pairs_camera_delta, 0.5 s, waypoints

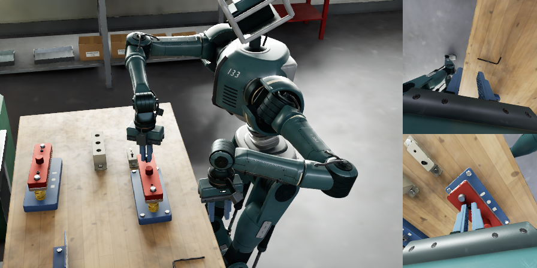R -180 77 1725, -2 83 56, 97 15 -19, 9. L 48 222 1436, -2 82 57, -98 11 -19, 32. Base. Camera 1154, 2 -83 -56

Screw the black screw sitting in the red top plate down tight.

R: position x=+0 y=+0 z=+0 rotation rx=-0.5 ry=+18.8 rz=+12.7 grip=-9
